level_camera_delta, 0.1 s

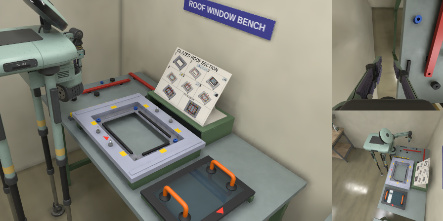R -523 857 1808, 0 100 0, 63 0 -78, 31. Base. Camera 953, 5 53 85, 100 -8 0

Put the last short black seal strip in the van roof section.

R500500500 B494495500
